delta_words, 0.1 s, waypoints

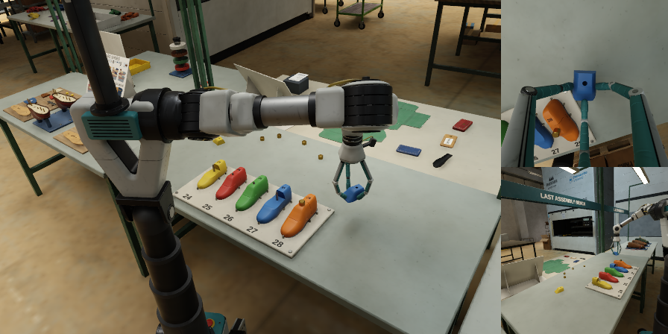R 251 839 1017, 1 100 0, -5 0 -100, 41, tips 0 -30 199, 25 16 199, -17 10 198. Base. Camera 954, -5 57 82, 100 10 0

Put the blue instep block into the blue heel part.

R left 92 away 21 ccw 5 close 15t500507499i492491498m500500500 B500500500
